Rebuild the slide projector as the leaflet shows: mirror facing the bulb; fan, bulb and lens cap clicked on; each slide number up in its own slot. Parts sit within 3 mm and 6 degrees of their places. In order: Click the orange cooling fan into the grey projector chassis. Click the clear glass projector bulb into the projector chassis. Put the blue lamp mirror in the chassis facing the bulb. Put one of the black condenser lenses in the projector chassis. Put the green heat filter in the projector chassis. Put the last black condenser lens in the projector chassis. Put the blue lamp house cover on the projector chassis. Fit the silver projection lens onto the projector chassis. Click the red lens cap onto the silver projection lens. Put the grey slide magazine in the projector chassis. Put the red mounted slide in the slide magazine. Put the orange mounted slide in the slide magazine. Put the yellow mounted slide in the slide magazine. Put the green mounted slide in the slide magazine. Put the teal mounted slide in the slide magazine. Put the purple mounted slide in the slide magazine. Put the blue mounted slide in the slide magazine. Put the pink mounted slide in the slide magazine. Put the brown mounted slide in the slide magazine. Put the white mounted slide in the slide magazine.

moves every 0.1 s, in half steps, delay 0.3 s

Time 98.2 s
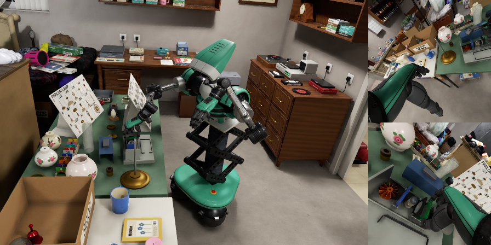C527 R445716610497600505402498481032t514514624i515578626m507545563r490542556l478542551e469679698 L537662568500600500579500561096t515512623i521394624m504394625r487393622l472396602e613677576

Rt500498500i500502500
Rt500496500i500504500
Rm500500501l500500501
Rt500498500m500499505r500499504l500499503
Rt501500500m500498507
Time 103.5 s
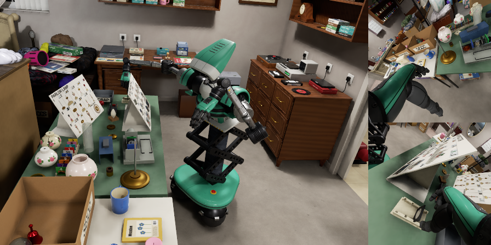C527 R411712783498600499509499400041t515508624i515585626m507543574r490540566l479539559e486663792 L537662568500600500579500561096t515512623i521394624m504394625r487393622l472396602e613677576

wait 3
R500514500
R497528500
R497540500
R500542500
R500534500
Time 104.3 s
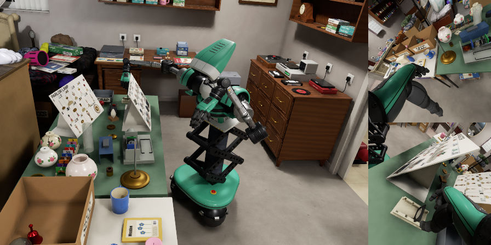C527 R411715783499600499509499400041t515508624i515585626m507543574r490540566l479539559e486664792 L537662568500600500579500561096t515512623i521394624m504394625r487393622l472396602e613677576

R500522500
R500512500
hold
hold
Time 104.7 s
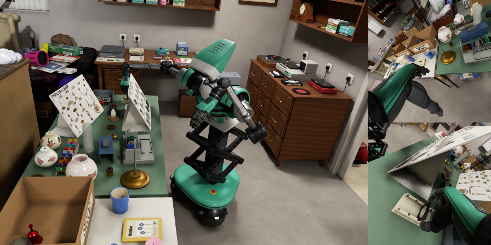C527 R410722783499600499509499400041t515508624i515585626m507543574r490540566l479539559e485665792 L537662568500600500579500561096t515512623i521394624m504394625r487393622l472396602e613677576

Rt500503500i500499500
Rt500505500i500497500
hold
Rt500504500i500496500
Rt500503500i500496500
Rt500503500i500496500
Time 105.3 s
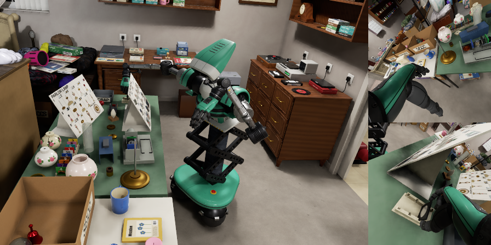C527 R410723783498600499509499400037t515511624i515584626m507543574r490540566l479539559e485665792 L537662568500600500579500561096t515512623i521394624m504394625r487393622l472396602e613677576

Rt500498500i500495500
Rt500504499
Rt501510499i501491499m500500497r500500497l500501498
Rt501517498i501488498l501500497
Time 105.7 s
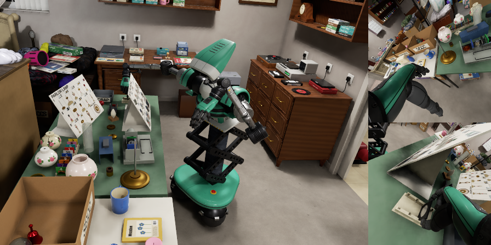C527 R410723783498600499509499400033t515513625i515580626m507543574r490540566l479539559e485665792 L537662568500600500579500561096t515512623i521394624m504394625r487393622l472396602e613677576

Rt501515499m500500497r500500497l501501497
Rt501517498i502485498m500500497r500500497l501501498
Rm500500497r500500497l501501498
Rt500515498m500500497r500500497l500500498
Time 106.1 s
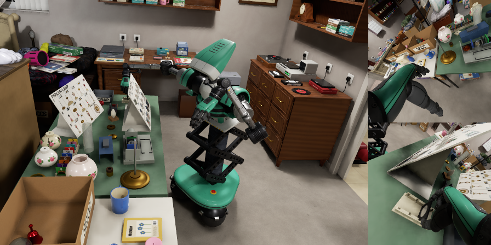C527 R410723783498600499509499400031t515515624i515579626m507544571r490540563l479539557e485665792 L537662568500600500579500561096t515512623i521394624m504394625r487393622l472396602e613677576

Rm500500497r500500497l500500498
R500496500
R500478500t501515498m500500497r500501498l500501498
R500458500
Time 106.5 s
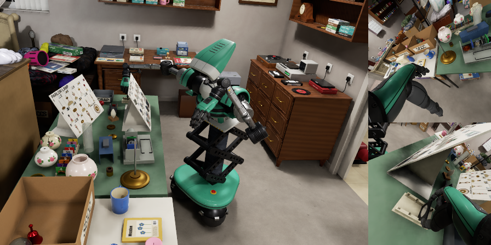C527 R410723783498600499509499400031t515515624i516579626m507544567r490540559l479540554e485665792 L537662568500600500579500561096t515512623i521394624m504394625r487393622l472396602e613677576

R499444496
R498442487m500501498r500501498l500501499
R491452462499502498500
R484464432499506498500
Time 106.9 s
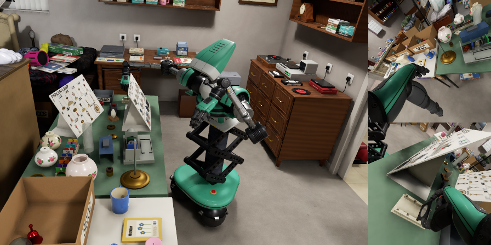C527 R410716782498600499509499400031t515515624i516579626m507544564r490541558l478541552e485664792 L537662568500600500579500561096t515512623i521394624m504394625r487393622l472396602e613677576

R480472410500510500500t502516498r499502499
R480474400500512503500
R482476396498514501500
R485478394498514501500
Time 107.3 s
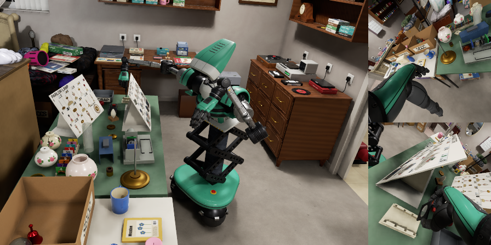C527 R407707770499600499505499400032t515515624i516579626m507545563r490542556l478542551e485664791 L537662568500600500579500561096t515512623i521394624m504394625r487393622l472396602e613677576

R488480394498516501500
R488480394497518502500
R491480394497518502500
R494480392497520502500
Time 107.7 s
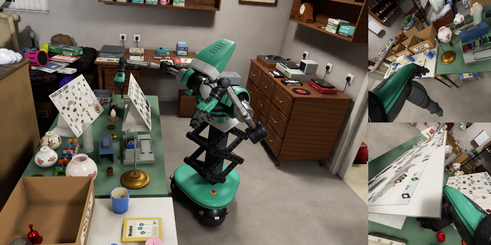C527 R404702747499600499495499400032t515515625i516579626m507545563r490543556l478542551e483665790 L537662568500600500579500561096t515512623i521394624m504394625r487393622l472396602e613677576

R497482392497522502500
R499484393497522502500
R502484393497522502500
R502484393498524504500
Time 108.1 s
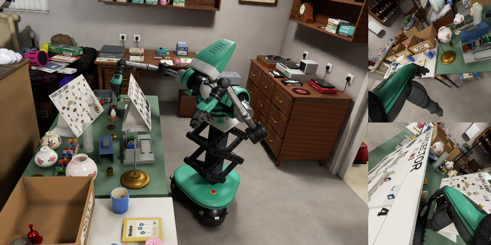C527 R403698724497600497480497402032t515515625i516579626m507545563r490543556l478542551e479668786 L537662568500600500579500561096t515512623i521394624m504394625r487393622l472396602e613677576

R505484394498526504500
R508484391497528502500e469508458
R514486392497528502500e470510453
R515486394497528502500e469510448
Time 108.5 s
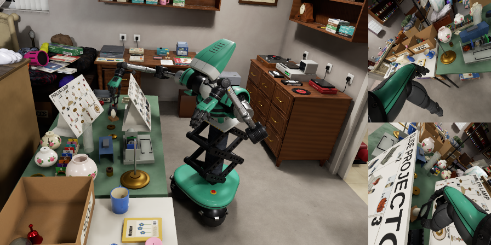C527 R403695701495600496464495407032t515515625i516579626m507545563r490543556l478542551e473672779 L537662568500600500579500561096t515512623i521394624m504394625r487393622l472396602e613677576

R519486396497530502500
R522488393497532502500
R525486394497534502500
R530488397497534502500
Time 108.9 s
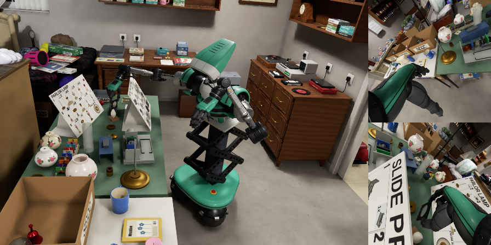C527 R406692681494600495448493415032t515515625i516579626m507545563r490543556l478542551e468674771 L537662568500600500579500561096t515512623i521394624m504394625r487393622l472396602e613677576

R536488398498536504500
R541490399498536504500
R547490402495536504500
R552492406495536504500e493490405
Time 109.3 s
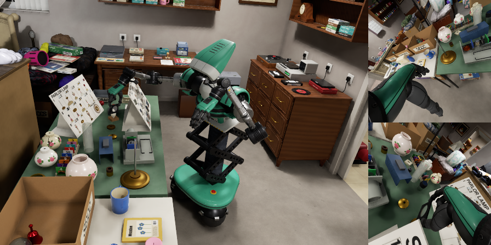C527 R413689656492600495426491433032t515515625i516579626m507545563r490543556l478542551e460676750 L537662568500600500579500561096t515512623i521394624m504394625r487393622l472396602e613677576

R557496410497538502500
R561500412497538502500
R569508415497534502500
R572516423497530502500
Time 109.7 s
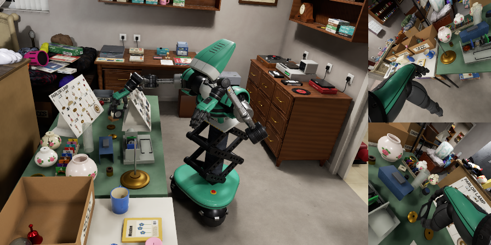C527 R423688636489599495411488455032t515515625i516579626m507545563r490543556l478542551e459674730 L537662568500600500579500561096t515512623i521394624m504394625r487393622l472396602e613677576

R570524437498524501500e524500422
R564530452500518503500e523502440
R549526468
R532522483500504500500
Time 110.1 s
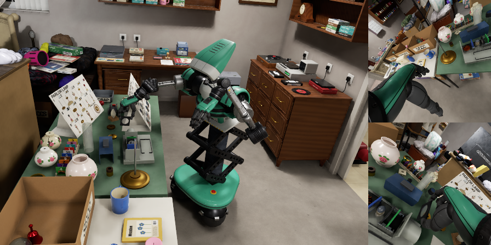C527 R438692620487599496404487476032t515515625i516579626m507545563r490543556l478542551e463675710 L537663567500600500579500561096t515512623i521394624m504394625r487393622l472396602e613677576

R515512494t502515498i500484498
hold
hold
hold
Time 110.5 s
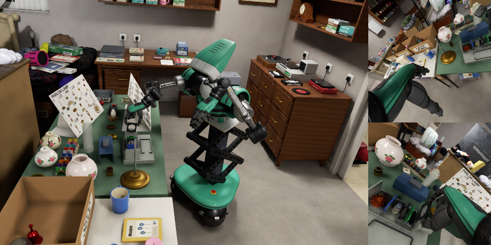C527 R446696615486599496403486481032t516515625i515579626m507545563r490543556l478542551e466676704 L537662568500600500579500561096t515512623i521394624m504394625r487393622l472396602e613677576

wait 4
Rt499516497
hold
hold
R500504503500496500500
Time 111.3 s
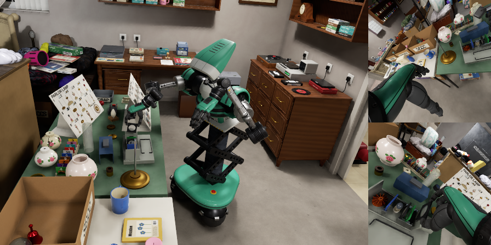C527 R446696615486599496403486481032t517515625i514578626m507545563r490543556l478542551e466676704 L537662568500600500579500561096t515512623i521394624m504394625r487393622l472396602e613677576

R498512504500492500500
R497524502
R498532501
R500536500
